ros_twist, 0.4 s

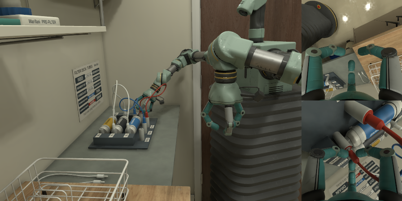R 494 -416 88, 67 16 -72, 70 19 69, 20, tips 0 -17 130, 17 9 131, -16 10 131. L 404 384 253, -1 -1 -100, 31 95 -1, 32, tips 0 24 133, 21 -13 132, -21 -13 133. Base. Camera 777 1004 552, -23 -93 -27, -96 26 -6

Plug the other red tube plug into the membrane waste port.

right_twist: {linear: {x: -0.001, y: 0.002, z: 0.024}, angular: {x: -0.14, y: 0.60, z: 0.01}}
right_gripper: {position: 0.021}
right_thumb: {thumb_x: 0.000, thumb_y: -0.002, thumb_z: 0.003}
right_index: {index_x: 0.000, index_y: 0.000, index_z: 0.000}
right_middle: {middle_x: 0.000, middle_y: 0.000, middle_z: 0.000}
left_twist: {linear: {x: 0.000, y: 0.000, z: 0.000}, angular: {x: 0.00, y: 0.00, z: 0.00}}
left_gripper: {position: 0.032}
left_thumb: {thumb_x: 0.000, thumb_y: 0.000, thumb_z: 0.000}
left_index: {index_x: 0.000, index_y: 0.000, index_z: 0.000}
left_middle: {middle_x: 0.000, middle_y: 0.000, middle_z: 0.000}
cmd_vel: {linear: {x: 0.000, y: 0.000}, angular: {z: 0.000}}
